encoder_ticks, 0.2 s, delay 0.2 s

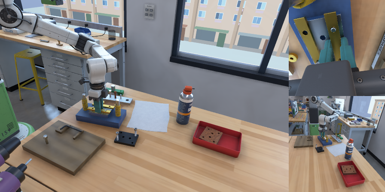R joints -57 63 93 97 -63 -91 -49, 769 21 74, -1 0 -100, 15 -99 0, 17. Torso joints 594. Base. Camera 1281 -687 667, -31 80 -51, 92 38 4
1395,2763,3103,3153,1331,1013,1494,17,594,0,0,2048

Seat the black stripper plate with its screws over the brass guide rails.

1395,2765,3115,3148,1331,1026,1493,9,593,0,0,2048
